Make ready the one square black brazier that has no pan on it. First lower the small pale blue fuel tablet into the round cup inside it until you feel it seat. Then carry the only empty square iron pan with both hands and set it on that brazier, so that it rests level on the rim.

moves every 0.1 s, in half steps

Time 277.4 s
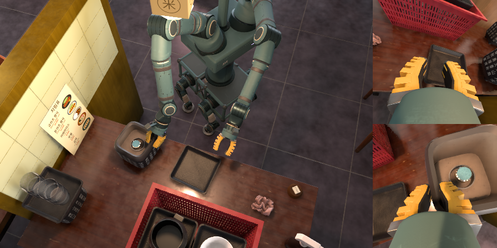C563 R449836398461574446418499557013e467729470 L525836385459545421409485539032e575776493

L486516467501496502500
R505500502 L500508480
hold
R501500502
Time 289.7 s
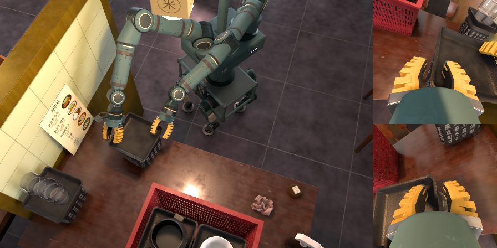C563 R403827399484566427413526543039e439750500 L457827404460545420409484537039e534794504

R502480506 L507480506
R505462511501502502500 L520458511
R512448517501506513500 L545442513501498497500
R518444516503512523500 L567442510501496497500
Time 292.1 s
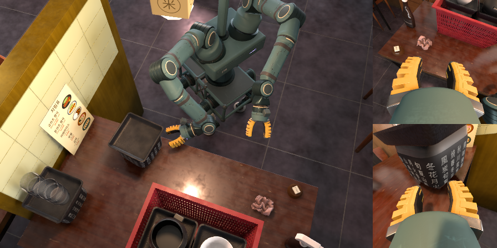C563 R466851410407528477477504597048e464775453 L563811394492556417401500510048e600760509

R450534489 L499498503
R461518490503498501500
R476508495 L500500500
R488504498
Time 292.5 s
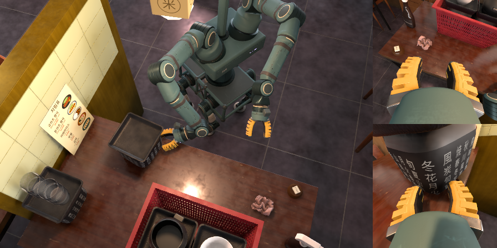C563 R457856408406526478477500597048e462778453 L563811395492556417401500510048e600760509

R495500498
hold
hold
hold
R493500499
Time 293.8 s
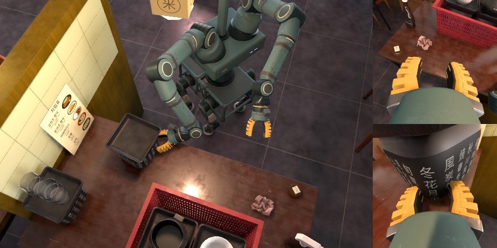C563 R451856406406526477476500597049e459777455 L563811395492556417401500510048e600760509

R461500490
R456500488
R451500486
R444500485
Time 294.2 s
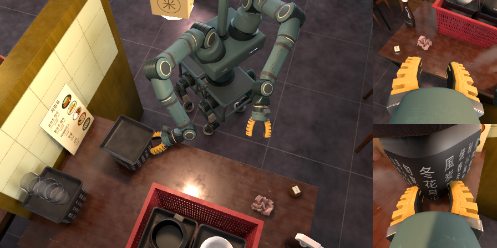C563 R442856403406526478477500597048e457777456 L563811395492556417401500510048e600760509

R444500485e479506513
R441500484500500500509
R441500484
R441500484501502502508
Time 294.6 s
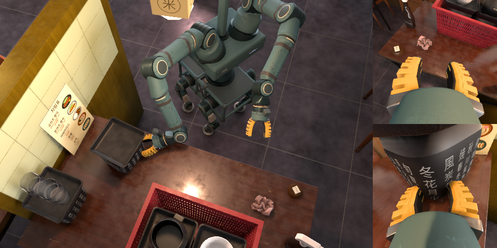C563 R432856400406526478477500597049e454778458 L563811395492556417401500510048e600760509

R442500486
R441500484
R441500484
R442500486498500501506
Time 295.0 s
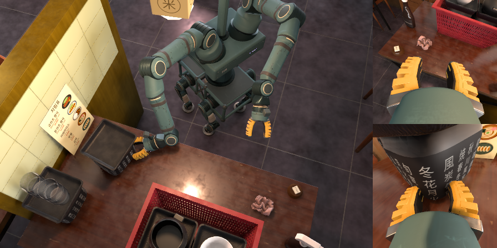C563 R421856397406526478477499597048e452779459 L563811395492556417401500510048e600760509

R442500486
R442500486500500500509
R444498485500498500508
R446498486
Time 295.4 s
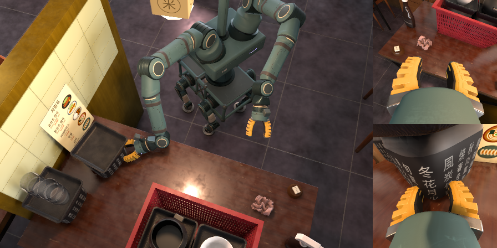C563 R411856394406526478477500597048e450781461 L563811395492556417401500510048e600760509

R451500486
R456500488
R461500490
R469500494500500500506
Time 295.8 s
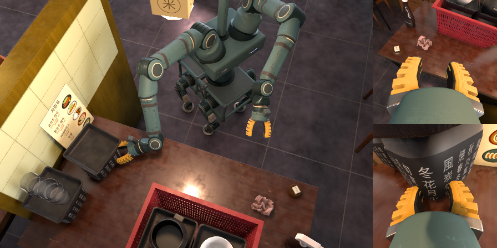C563 R404856391406525478477500597048e448783461 L563811395492556417401500510048e600760509

R474502496
R481500497500500500509
R486500497500500500508
R491500499
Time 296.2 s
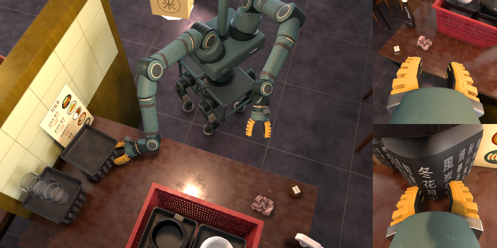C563 R401856391406526478477500597048e448784461 L563811395492556417401500510048e600760509

hold
hold
hold
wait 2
R513500505500500500522
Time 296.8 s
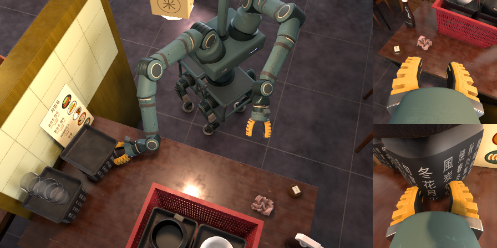C563 R401856391406526478477500597048e448783461 L563811395492556417401500510048e600760509

R532498508
R555496511499498498500
R572492515501494497500e508474503
R587486515505484491500
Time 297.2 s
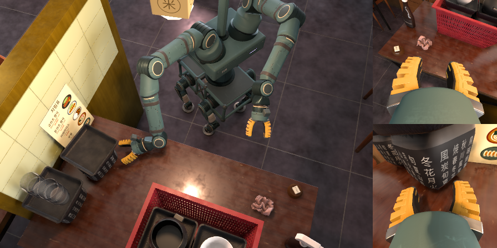C563 R411855393407527476475500597071e449779461 L563811395492556417401500510048e600760509

R590476512508476488500
R590466507509470485500
R588458504508470483500
R585452501508470483500
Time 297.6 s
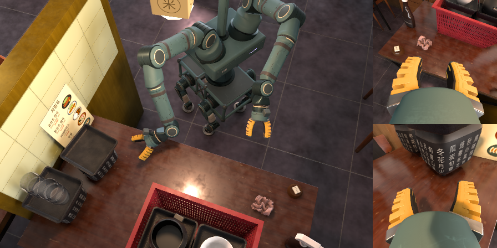C563 R430849395416537460456498590071e452766466 L563811395492556417401500510048e600760509

R584450497508470483500
R575454496507472486500
R560464498506478489500
R545472498505484491500
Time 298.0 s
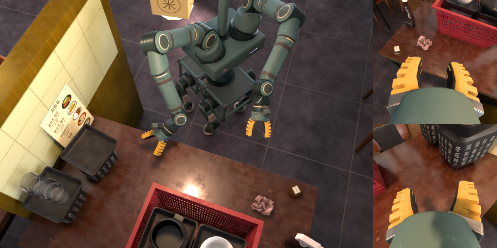C563 R446839395430547447439499580071e457753472 L563811395492556417401500510048e600760509

R530482500504488494500
R515490500
hold
hold
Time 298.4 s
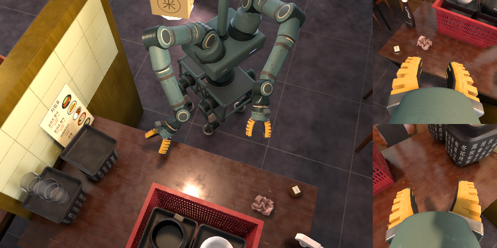C563 R450837395434550444435499576071e459749474 L563811395492556417401500510048e600760509

hold
hold
hold
hold
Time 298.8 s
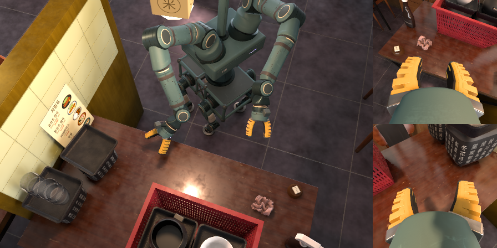C563 R450837395434550444435499576071e459749474 L563811395492556417401500510048e600760509

hold
hold
hold
hold
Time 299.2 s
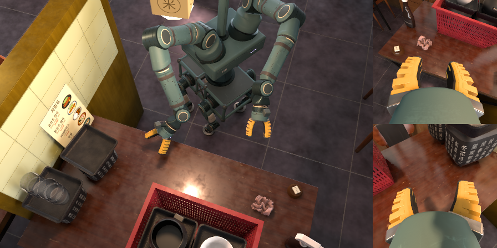C563 R450837395434550444435499576071e459749474 L563811395492556417401500510048e600760509

done
